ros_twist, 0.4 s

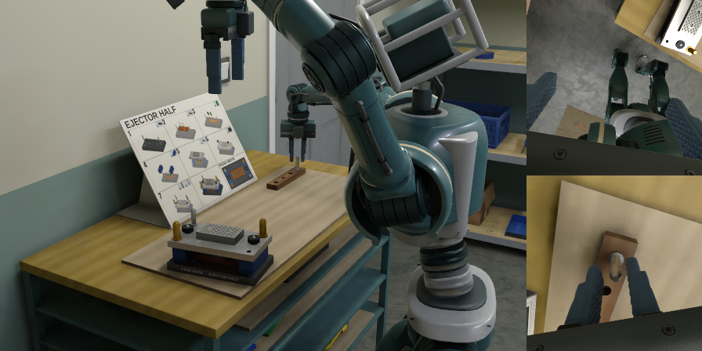R 426 -666 66, 1 0 -100, -97 -24 -1, 24. L 348 231 496, 0 0 -100, 0 -100 0, 110. Base. Camera -13 1266 713, 26 -91 -34, -96 -27 0

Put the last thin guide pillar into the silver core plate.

right_twist: {linear: {x: 0.000, y: 0.000, z: -0.031}, angular: {x: 0.00, y: 0.00, z: 0.00}}
right_gripper: {position: 0.024}
left_twist: {linear: {x: 0.000, y: 0.000, z: 0.000}, angular: {x: 0.00, y: 0.00, z: 0.00}}
left_gripper: {position: 0.110}
cmd_vel: {linear: {x: 0.000, y: 0.000}, angular: {z: 0.000}}
